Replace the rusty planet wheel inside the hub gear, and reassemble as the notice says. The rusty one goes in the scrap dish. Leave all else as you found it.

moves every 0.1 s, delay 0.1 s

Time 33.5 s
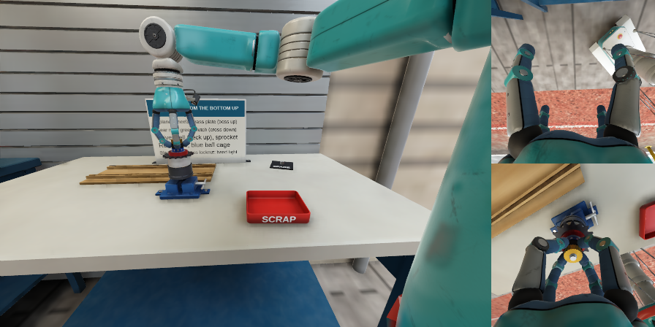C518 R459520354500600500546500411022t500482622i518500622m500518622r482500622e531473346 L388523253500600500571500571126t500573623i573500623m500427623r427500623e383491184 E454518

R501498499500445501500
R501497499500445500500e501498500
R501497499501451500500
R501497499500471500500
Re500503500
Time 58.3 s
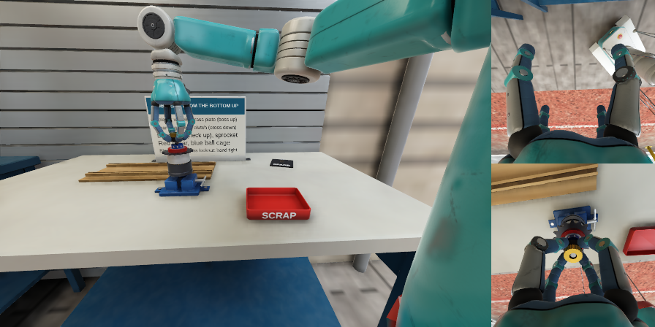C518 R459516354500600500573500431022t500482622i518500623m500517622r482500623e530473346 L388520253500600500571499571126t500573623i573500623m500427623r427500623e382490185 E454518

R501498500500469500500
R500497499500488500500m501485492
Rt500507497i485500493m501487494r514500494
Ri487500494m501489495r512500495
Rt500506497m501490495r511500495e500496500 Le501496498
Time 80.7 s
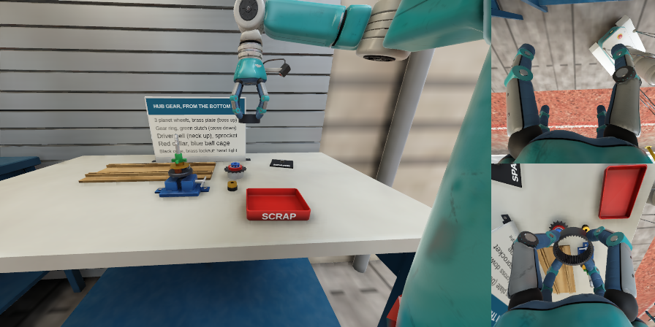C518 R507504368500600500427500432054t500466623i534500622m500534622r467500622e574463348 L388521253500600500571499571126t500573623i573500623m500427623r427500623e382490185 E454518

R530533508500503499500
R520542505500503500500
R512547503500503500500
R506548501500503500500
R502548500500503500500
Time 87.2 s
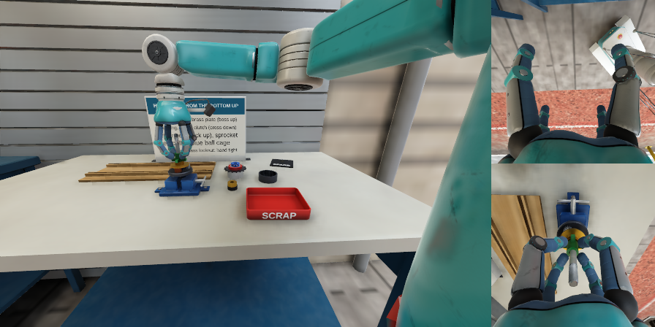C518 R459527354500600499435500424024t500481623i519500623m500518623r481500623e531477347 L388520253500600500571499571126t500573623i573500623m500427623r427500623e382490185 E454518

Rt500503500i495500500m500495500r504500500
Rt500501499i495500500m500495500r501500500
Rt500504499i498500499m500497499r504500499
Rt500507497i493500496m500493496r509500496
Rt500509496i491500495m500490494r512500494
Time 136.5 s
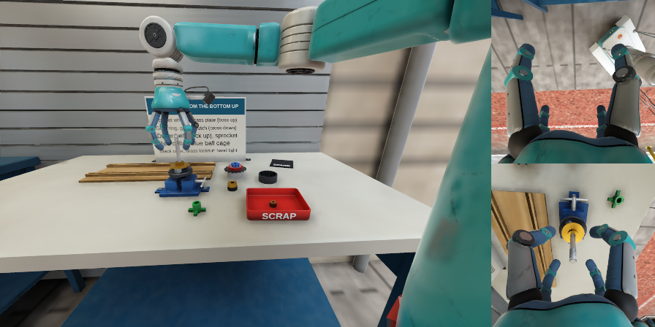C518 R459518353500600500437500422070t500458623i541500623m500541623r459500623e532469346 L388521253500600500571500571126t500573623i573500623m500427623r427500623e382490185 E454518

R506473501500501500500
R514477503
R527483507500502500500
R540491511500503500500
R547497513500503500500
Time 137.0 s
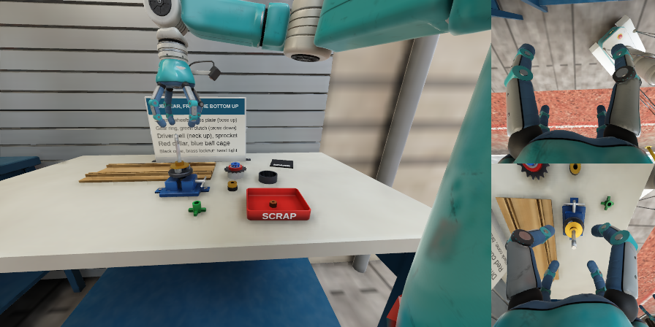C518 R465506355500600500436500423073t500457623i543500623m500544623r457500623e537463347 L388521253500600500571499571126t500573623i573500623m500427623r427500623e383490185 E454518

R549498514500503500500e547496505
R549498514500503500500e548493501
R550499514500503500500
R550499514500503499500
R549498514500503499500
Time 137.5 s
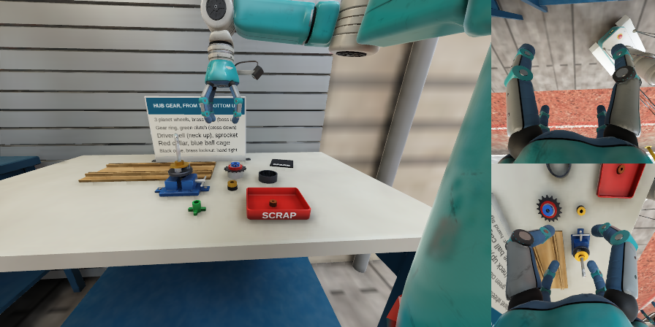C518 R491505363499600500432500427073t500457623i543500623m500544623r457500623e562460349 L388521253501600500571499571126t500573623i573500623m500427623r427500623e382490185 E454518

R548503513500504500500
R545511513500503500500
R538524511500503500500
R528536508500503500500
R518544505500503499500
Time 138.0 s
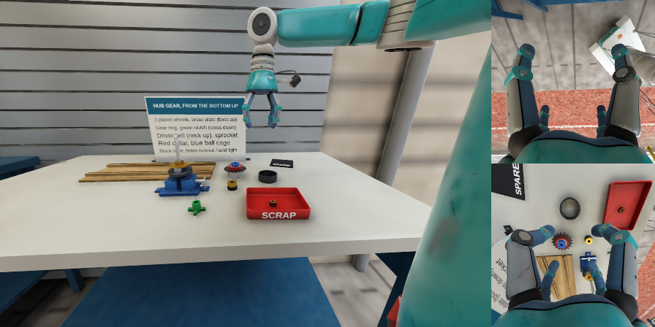C518 R514511370500600500427500431073t500457623i543500623m500544623r457500623e583460344 L388520253500600500571499571126t500573623i573500623m500427623r427500623e382490185 E454518

R510547502500503500500
R505547501500503500500
R502544500500503500500e497511503
R501534500501503500500e496510503
R500524500501502500500e498510502
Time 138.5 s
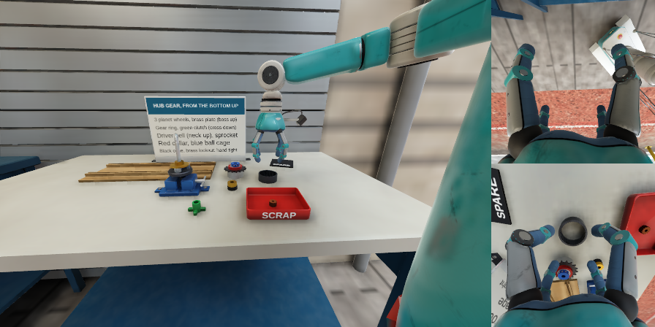C518 R520536371500600500424500435073t500457623i543500623m500544623r457500623e586467344 L388520253500600500571500571126t500573623i573500623m500427623r427500623e382490185 E454518

R500514499e497508502
Re498503501
hold
R501498499
hold
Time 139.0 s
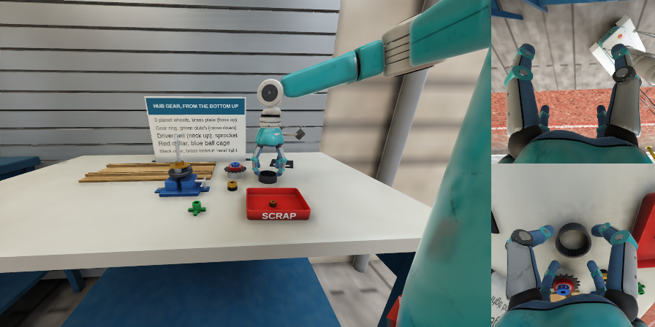C518 R520543371500600500422500437073t500457623i543500623m500544623r457500623e585470345 L388521253500600500571500571126t500573623i573500623m500427623r427500623e382490185 E454518

R501502500
R501507500
R501509499
R501509499
R500506500
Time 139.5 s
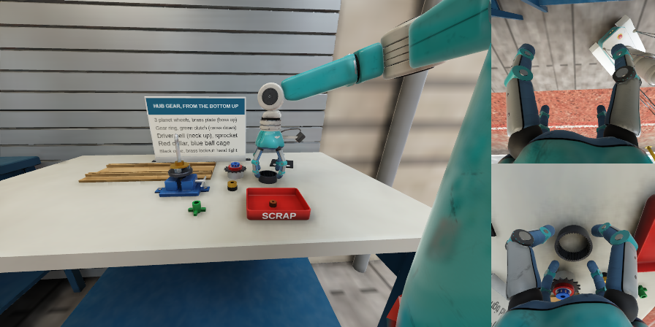C518 R520546371500600500422500437073t500457623i543500623m500544623r457500623e585471345 L388521253500600500571499571126t500573623i573500623m500427623r427500623e382490185 E454518

hold
hold
R501498499t500501500i499500500m500499500r501500500
Rt500509500i491500500m500491500r509500500
Rt500503500i496500500m500496500r504500500
Rt500508499i487500498m500487498r513500498
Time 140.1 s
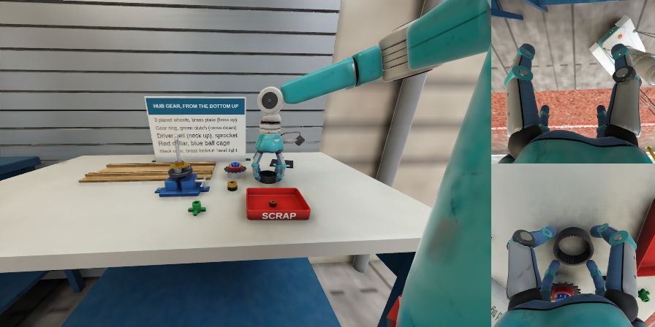C518 R520548371500600500423500437065t500461623i540500623m500540623r460500623e584472346 L388521253500600500571500571126t500573623i573500623m500427623r427500623e382490185 E454518

Rt500505500i495500500m500495500r506500500
Ri496500500m500495500
Rt500503500i494500499m500495500r506500499
Rt500509498i484500496m500485496r515500496
Rt500515495i476500491m500477492r524500491
Ri476500491m500477491
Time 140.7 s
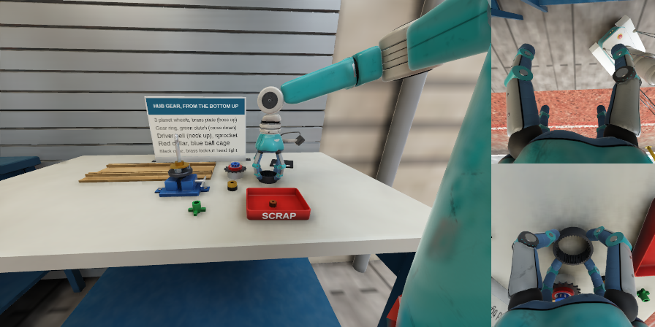C518 R520548372500600500423500437055t500466623i534500623m500534623r466500623e584472346 L388521253500600500571499571126t500573623i573500623m500427623r427500623e382490185 E454518

R500497499i477500492m500478492
R500490499i478500492
R500479500i477500492
R501466500500498500500
R501455499500497500500
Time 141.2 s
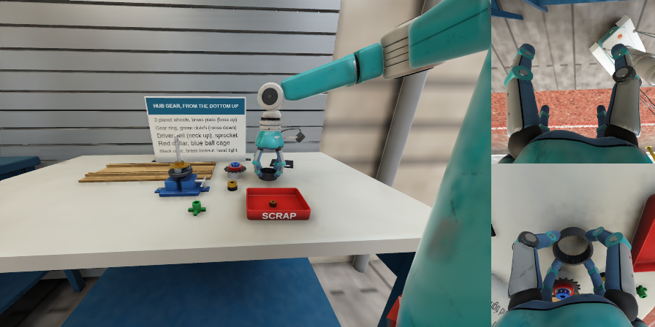C518 R520544371500600500422500437053t500466623i533500623m500533623r467500623e585470345 L388521253500600500571500571126t500573623i573500623m500427623r427500623e382490185 E454518

R500449499500497500500
R498446499500497500500
R496445498500497500500e497482498
R492446496499497500500
R483452494499497500500
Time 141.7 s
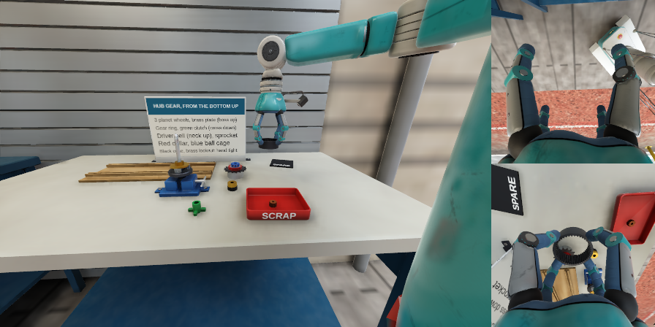C518 R519518371500600500426500433053t500466623i533500623m500533623r467500623e586461343 L388521253500600500571500571126t500573623i573500623m500427623r427500623e382490185 E454518

R473463491500497500500
R462477489500497500500
R454489486500497500500
R450497484500497500500
R449499484500497500500e455502506
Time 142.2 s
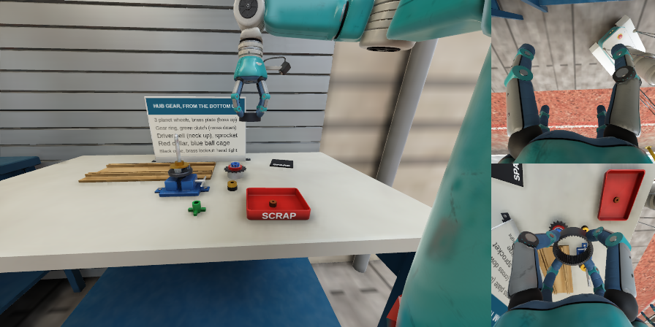C518 R503502366500600500430500429053t500466623i533500623m500533623r467500623e572459348 L388521253500600500571500571126t500573623i573500623m500427623r427500623e382490185 E454518

R449499484500497500500
R448498484500497501500
R449499484500497501500
R450500484501497500500
R456506485501497500500
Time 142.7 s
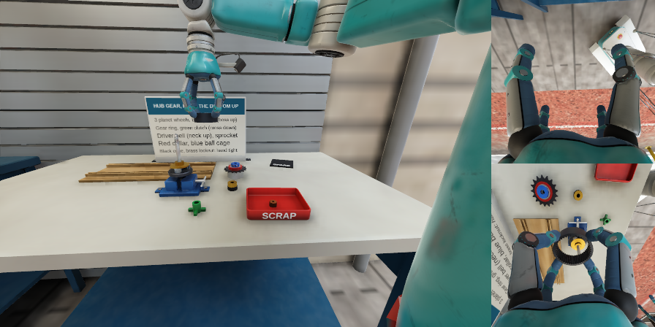C518 R475502358500600499434500425053t500466623i533500623m500533622r467500623e546461349 L388521253500600500571500571126t500573623i573500623m500427623r427500623e382490185 E454518

R467514489
R481520494500499501500
R493523498500499501500
R500524499e502510502
R502523499e502508502
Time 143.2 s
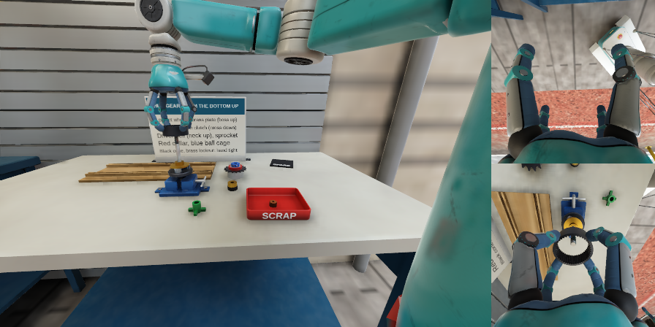C518 R459511354500600500437500422053t500466623i533500623m500533622r467500623e531466346 L388521253500600500571500571126t500573623i573500623m500427623r427500623e382490185 E454518

R502523499
R501524499
R500521500
R501518499
R501511499
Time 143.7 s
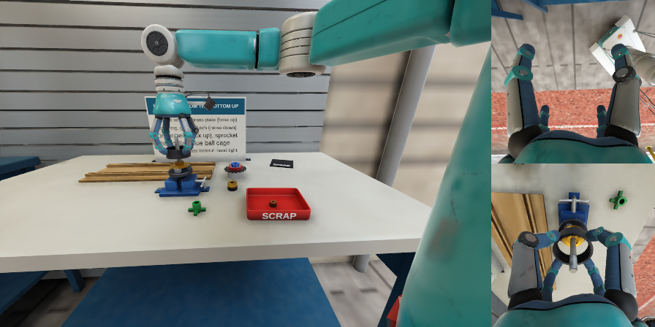C518 R459524354500600500437500422053t500466623i533500623m500533623r467500623e532472347 L388521253500600500571499571126t500573623i573500623m500427623r427500623e382490185 E454518

hold
hold
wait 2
R501498500
R501499500
R500501500
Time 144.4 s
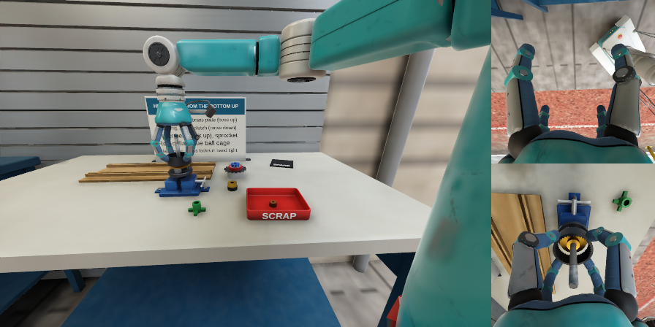C518 R459527354500600500437500422053t500466623i533500623m500533623r467500623e532473347 L388521253500600500571500571126t500573623i573500623m500427623r427500623e382490185 E454518

R500503500
R501504499
R501504499t500514495i477501492r523501492
R501504499i477501492r523501492
R500504499i477501492r523501492
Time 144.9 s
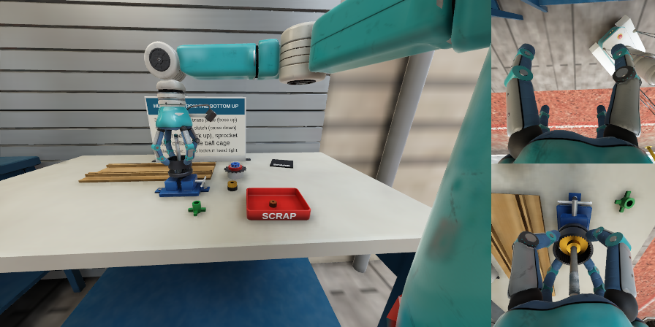C518 R459530354500600500437500422053t500466623i533500623m500533623r467500623e532474347 L388521253500600500571500571126t500573623i573500623m500427623r427500623e382490185 E454518

R500504499i477501492r523501492
R501503499i477501492r523501492
R501503499i477501492r523501492
Ri477501492r523501492
Ri477501492r522501492
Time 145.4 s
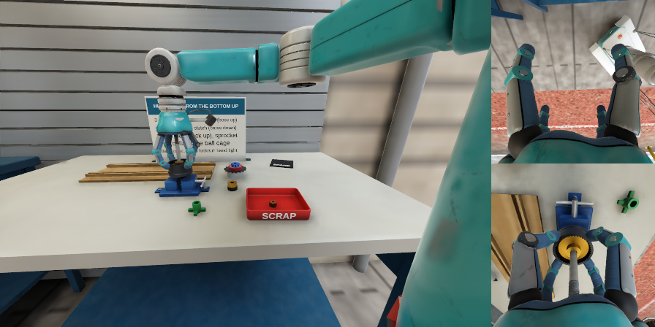C518 R459532354500600500437500422053t500467622i533500623m500533622r467500623e532476347 L388521253500600500571499571126t500573623i573500623m500427623r427500623e382490185 E454518

R501500500i477502492r523502492
Ri477502492r523502492
Rt500510497i484501495m500484495r516501495
R501499499t500503499i495500499m500495499r505500499
R501498499t500499500i501500500m500501500r499500500
Rt500498500i502500500m500502500r498500500
R501496500t500497500i503500500m500503500r497500500
R501489500t500496500i505500500m500504500r495500500
R500480499t500496500i505500500m500505500r495500500
R500474499
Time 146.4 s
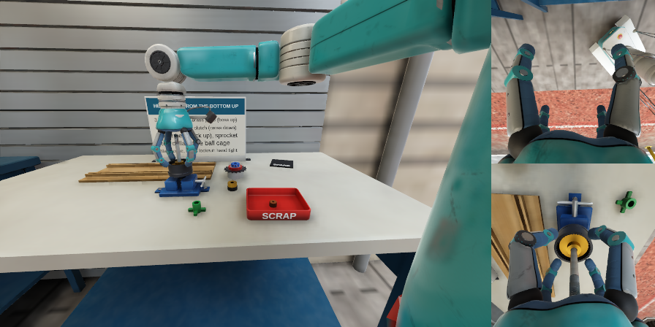C518 R459530354500600500437500422062t500462622i538500623m500538623r462500623e532475347 L388521253500600500571500571126t500573623i573500623m500427623r427500623e382490185 E454518

R501472499
R501471500
R501470500t500499500
R500470499e497484498
R501472497e498484498
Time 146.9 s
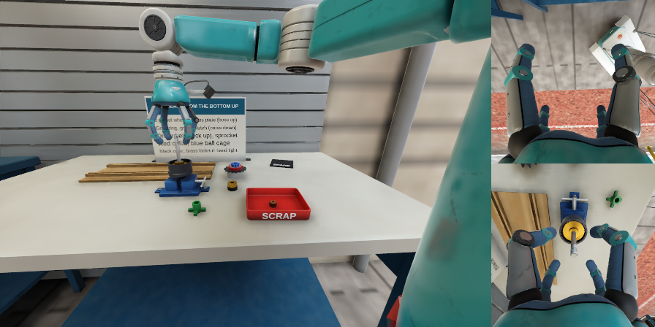C518 R459515354500600500437500422067t500460622i541500623m500541623r459500623e532469347 L388521253500600500571500571126t500573623i573500623m500427623r427500623e382490185 E454518

R506475492e504487500
R512480484e511489502
R519487473
R524496463
R525506461
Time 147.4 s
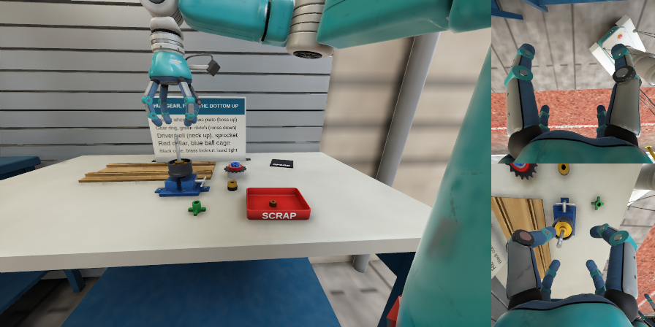C518 R464505347500600500437500422068t500459622i541500623m500541623r459500623e536462347 L388521253500600500571500571126t500573623i573500623m500427623r427500623e382490185 E454518

R524517464
R519531472
R513541481
R508547488
R504547494
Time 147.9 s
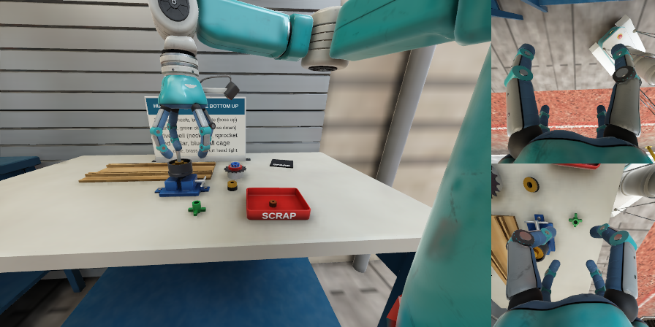C518 R475521330500600500437500422068t500459622i541500623m500541623r459500623e545467350 L388521253500600500571499571126t500573623i573500623m500427623r427500623e382490185 E454518

R502546497e498521500
R501540499500501500500
R501530499
R501520499
R501509500
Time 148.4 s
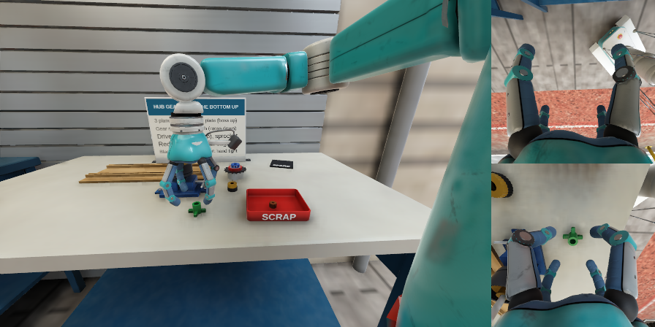C518 R475543329500600500436500423068t500459622i541500623m500541623r459500623e545479350 L388521253500600500571500571126t500573623i573500623m500427623r427500623e382490185 E454518

hold
hold
R500499499i499500500m500499500r501500500
R500503499t500509500i491500500m500491500r509500500
R500508499t500511500i488500500m500488500r512500500
R501510500t500511500i488500500m500488500r512500500
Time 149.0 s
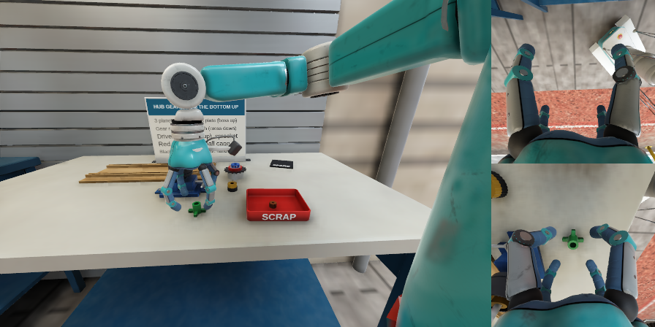C518 R475545329500600500436500423064t500461623i539500623m500539623r461500623e544481350 L388521253500600500571499571126t500573623i573500623m500427623r427500623e382490185 E454518

R501508500t500511500i488500500m500489500r512500500
R500504499t500501500i497500499m500498499r503500499
Rt500506498i490500497m500490497r510500497
Rt500504500i496500500m500496500r504500500
Rt500505499i493500498m500493498r507500498
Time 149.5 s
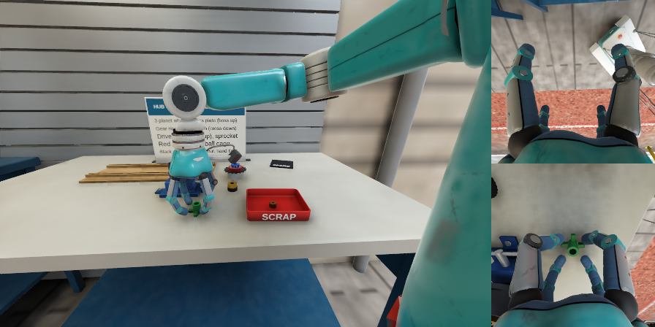C518 R475549329500600500436500423039t500473622i525500622m500526622r475500622e544483349 L388521253500600500571499571126t500573623i573500623m500427623r427500623e382490185 E454518

Rt500500502i500500502m500501502r500500502
Rt500500501i499500500m500499500r501500500
Rt500501501i500500502m500501502r499500502
R501499500t500510500i491500501m500491501r509500501
Ri493500501m500492501r508500501
Rt500504498i494500497m500494497r507500497
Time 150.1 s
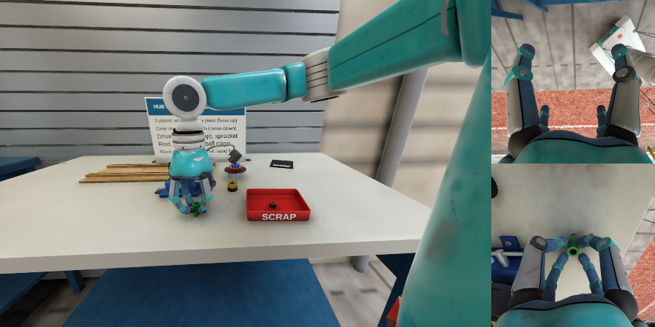C518 R475549329500600500436500423023t500482623i518500624m500519624r482500624e544483349 L388521253500600500571499571126t500573623i573500623m500427623r427500623e382490185 E454518

Rt500502500i496500499m500497499r504500499
Rt500502499i496500498m500496498r504500498
Rt500506498i490500496m500491497r509500496
Rt500509496i485500493m500486494r515500493
Rt500509495i485500492m500486493r515500492
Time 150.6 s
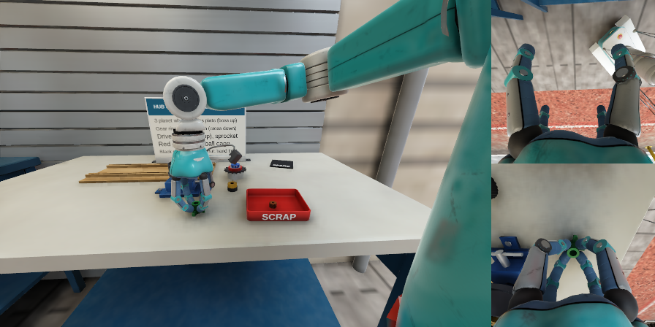C518 R475549329500600500436500423013t500486622i514500623m500514622r487500622e544483349 L388521253500600500571500571126t500573623i573500623m500427623r427500623e382490185 E454518

Rr514500493
R501497499t500508496
R500495499
R500487499
R500477499
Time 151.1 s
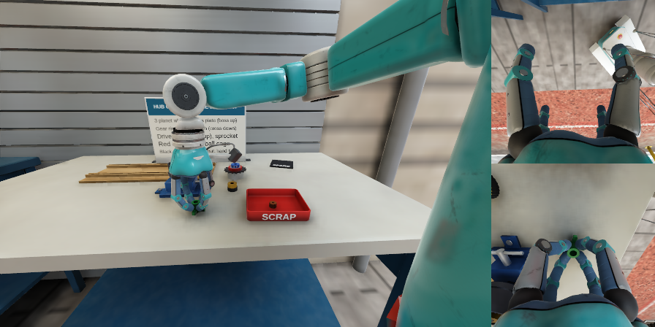C518 R475548329500600500436500423012t500487622i513500622m500513622r487500622e544483349 L388521253500600500571500571126t500573623i573500623m500427623r427500623e382490185 E454518

R501466500
R501457500
R500451500
R499448500
R498448503500499499500e498473498
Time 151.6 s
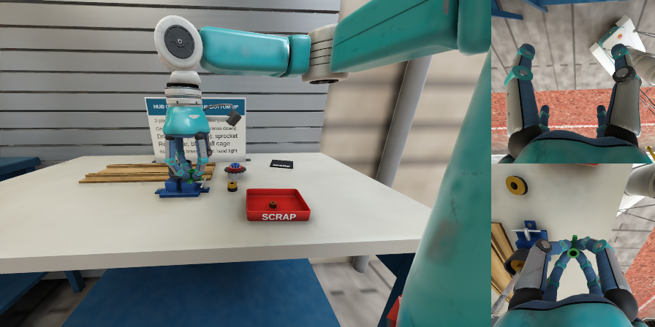C518 R475527329500600500436500423012t500487622i513500622m500513622r487500622e545474350 L388521253500600500571500571126t500573623i573500623m500427623r427500623e382490185 E454518

R496450507e497473497
R491456514
R486464521
R481479529
R477490535
